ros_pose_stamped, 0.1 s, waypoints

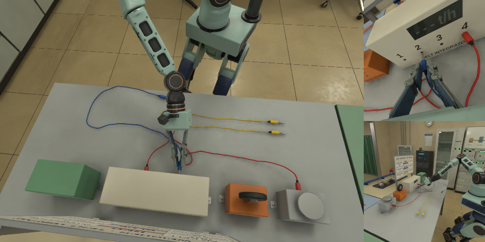R 628 200 59, 65 47 -60, 43 -88 -21, 13. Camera 769 321 754, -36 -26 -90, -54 84 -3
pose: {position: {x: 0.6285, y: 0.1996, z: 0.0590}, orientation: {x: -0.881, y: -0.156, z: -0.403, w: 0.193}}
gripper: {position: 0.0131}

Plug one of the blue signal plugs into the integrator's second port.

pose: {position: {x: 0.6378, y: 0.2042, z: 0.0595}, orientation: {x: -0.881, y: -0.156, z: -0.404, w: 0.193}}
gripper: {position: 0.0004}
